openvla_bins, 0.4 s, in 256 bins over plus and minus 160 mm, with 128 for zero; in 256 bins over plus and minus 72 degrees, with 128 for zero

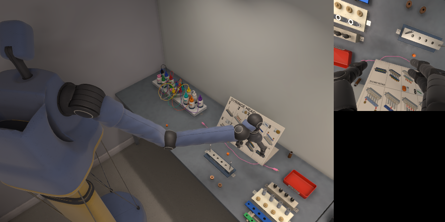R 504 228 1408, 16 68 72, -78 -36 51, 111, tips 0 -70 177, 15 64 179, -15 62 178. Base. Camera 1402, -10 -71 -70

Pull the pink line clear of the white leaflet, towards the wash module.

97 111 160 127 120 117 136 128 137 128 128 117 128 128 116 125 128 128 128
